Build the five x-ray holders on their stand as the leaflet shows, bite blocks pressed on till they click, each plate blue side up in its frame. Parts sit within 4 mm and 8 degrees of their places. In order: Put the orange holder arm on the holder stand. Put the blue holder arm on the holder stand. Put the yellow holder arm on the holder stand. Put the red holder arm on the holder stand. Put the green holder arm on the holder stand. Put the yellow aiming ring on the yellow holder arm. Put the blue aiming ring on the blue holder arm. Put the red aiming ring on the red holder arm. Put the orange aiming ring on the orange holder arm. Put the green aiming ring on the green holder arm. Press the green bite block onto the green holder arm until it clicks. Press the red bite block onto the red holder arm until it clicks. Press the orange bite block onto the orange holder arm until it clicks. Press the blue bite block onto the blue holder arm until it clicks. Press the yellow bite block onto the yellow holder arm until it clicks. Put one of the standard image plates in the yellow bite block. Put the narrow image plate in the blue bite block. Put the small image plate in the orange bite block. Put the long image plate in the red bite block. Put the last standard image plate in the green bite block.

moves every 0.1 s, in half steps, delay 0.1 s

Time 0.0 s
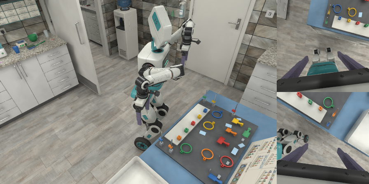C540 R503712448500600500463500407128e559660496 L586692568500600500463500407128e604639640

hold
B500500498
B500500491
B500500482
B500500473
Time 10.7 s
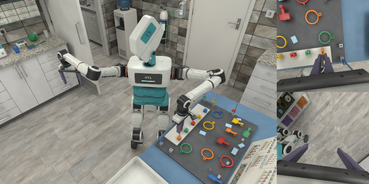C540 R363712541500600500401500514128e423660498 L561741440501600500431500428013e620666485

L500518500
L500522500
L500522500
L500526500
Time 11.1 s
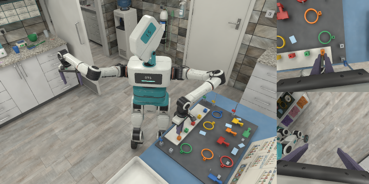C540 R363712541500600500401500514128e423660498 L561745440501600500430500428013e620667484

L500528500
L500524500
L500518500
L500510500
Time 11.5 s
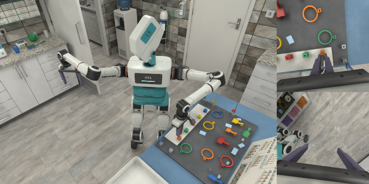C540 R363712541500600500401500514128e423660498 L561751440501600500430500428013e620669483

hold
hold
L500504500500502500523
hold
hold
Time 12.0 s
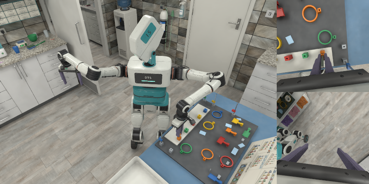C540 R363712541500600500401500514128e423660498 L561751440501600500430500429013e620669483

hold
hold
hold
L498490501
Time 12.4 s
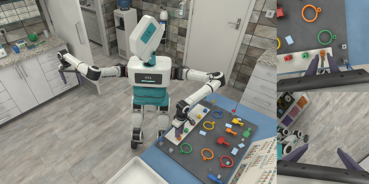C540 R363712541500600500401500514128e423660498 L561752440501600500430500429036e620670483

L492474506
L479448509e490470506
L462420511498500500500e474456504
L438410499
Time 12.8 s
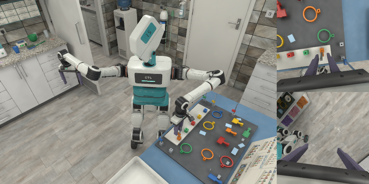C540 R363712541500600500401500514128e423660498 L556740441501600499430500429036e618664484

L417420484
L407442469500500498500
L407468459499500498500
L425488463
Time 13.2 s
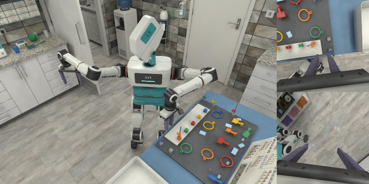C540 R363712541500600500401500514128e423660498 L540728437502600499430500429036e605658479

L449496471
L475500484
L491500494
hold
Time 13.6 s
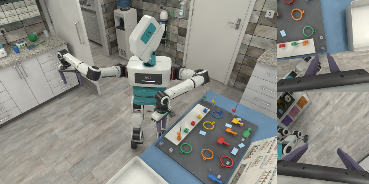C540 R363712541500600500401500514128e423660498 L530727432502600498430500429036e591659474

hold
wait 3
L502500500
hold
hold
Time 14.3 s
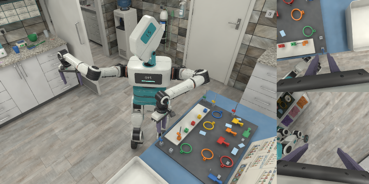C540 R363712541500600500401500514128e423660498 L530727432502600498430500429036e592659475

hold
L500518500e500500500
L500538500e501506496
L500556500
L500568500
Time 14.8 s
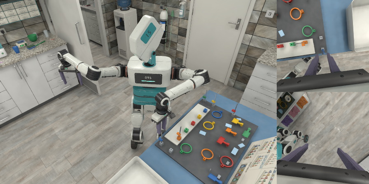C540 R363712541500600500401500514128e423660498 L530732432502600498430500429036e592660474

L500572500500498500500
L500568500
L500556500
L500542500
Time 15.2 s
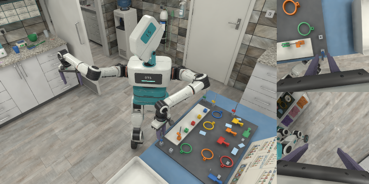C540 R363712541500600500401500514128e423660498 L530746432502600498431500428036e592665471

L500532500
L500524500
L500514500
hold
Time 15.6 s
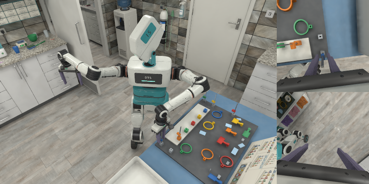C540 R363712541500600500401500514128e423660498 L530754432502600498431500428036e592669470

hold
hold
L500498500500500500464
hold
hold
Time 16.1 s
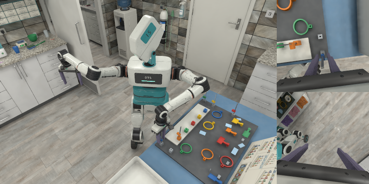C540 R363712541500600500401500514128e423660498 L530754432502600498431500428032e592669470

hold
hold
hold
L500492500
L500476500
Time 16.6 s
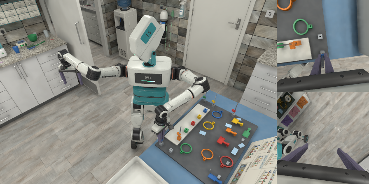C540 R363712541500600500401500514128e423660498 L530753432502600498430500428013e592669470

L500448500500504500500e500474510
L500420500500508500500e500462516
L509408504500516500500e510462519
L525414514502526500500e527468523
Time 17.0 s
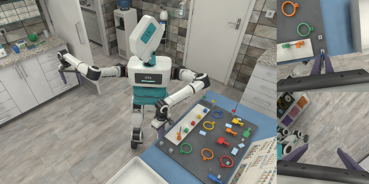C540 R363712541500600500401500514128e423660498 L531738432502600497426500433013e593662473

L545426527504536501500
L565436538502542499500
L577442546502544500500
L583444549504544501500
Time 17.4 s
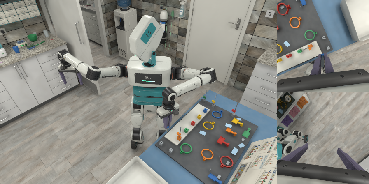C540 R363712541500600500401500514128e423660498 L544723440500600498409499458013e608658481

L579446548504542499500
L572452542504536499500
L558462533502526499500
L540474522502516499500
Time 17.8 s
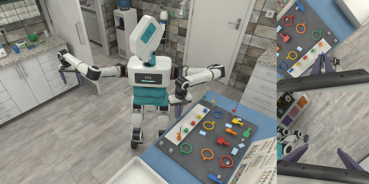C540 R363712541500600500401500514128e423660498 L558713448499600499402499482013e619659488

L521486513502508499500e513496515
hold
hold
L500500500500500500500
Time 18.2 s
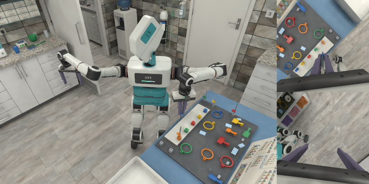C540 R363712541500600500401500514128e423660498 L562710451500600500401500488013e623659491

hold
L500500500 B499500503
B499500512
B500500524
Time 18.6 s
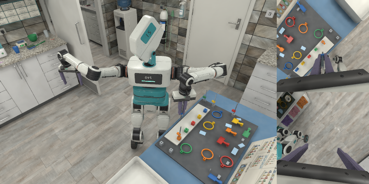C540 R363712539500600500401500513128e424660497 L564710452500600500401500486013e624659493

R500500498 B501500536
R501500496 B500500548
L502500500 B500500557
B500500565
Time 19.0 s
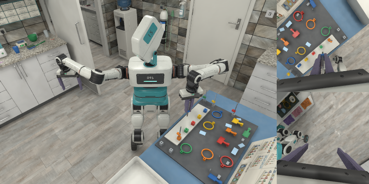C540 R368712517500600500400500499128e434660484 L579710459500600500404500473013e633659509

L502500500 B500500570
R500500498 B500500574
B500500575
B500500575
